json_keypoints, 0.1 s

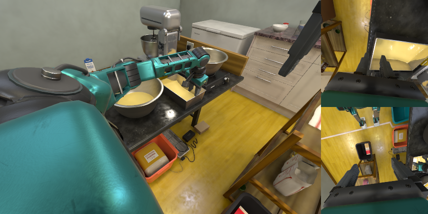R 345 40 460, 0 0 -100, 0 100 0, 94. L 579 404 132, 24 14 -96, 0 99 14, 33. Camera 91 65 545, 45 58 -68, 79 -62 0
{"right": {"points": [344.8, 39.4, 580.0, 344.7, -17.5, 460.0, 344.7, 96.5, 460.1]}, "left": {"points": [550.2, 387.3, 247.3, 579.1, 430.4, 135.9, 579.3, 377.7, 128.3]}}

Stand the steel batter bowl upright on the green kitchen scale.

{"right": {"points": [344.6, 39.6, 580.1, 344.6, -17.4, 460.1, 344.6, 96.6, 460.2]}, "left": {"points": [522.0, 381.8, 290.2, 551.4, 437.4, 181.2, 549.6, 362.1, 169.0]}}
